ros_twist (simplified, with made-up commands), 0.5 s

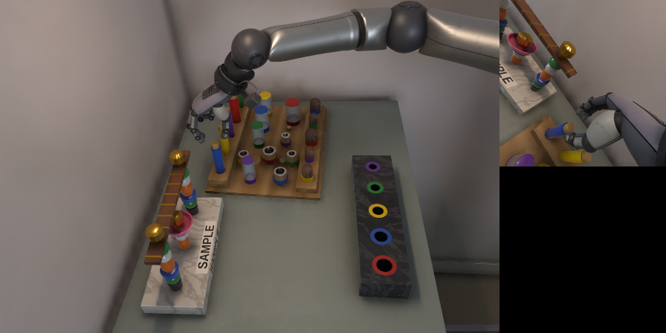R 661 -257 136, 0 0 -100, 100 5 0, 32, tips 13 17 105, 20 61 105, 5 62 105, -8 34 55. Base. Camera 498 424 687, 10 -72 -68, -99 -5 -10

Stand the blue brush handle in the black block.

twist: {linear: {x: -0.001, y: -0.003, z: -0.066}, angular: {x: -0.02, y: -0.01, z: 0.00}}
gripper: {position: 0.032}
thumb: {thumb_x: 0.000, thumb_y: 0.000, thumb_z: 0.000}
index: {index_x: 0.000, index_y: 0.000, index_z: 0.000}
middle: {middle_x: 0.000, middle_y: 0.000, middle_z: 0.000}
ring: {ring_x: 0.000, ring_y: 0.000, ring_z: 0.000}
cmd_vel: {linear: {x: 0.000, y: 0.000}, angular: {z: 0.000}}
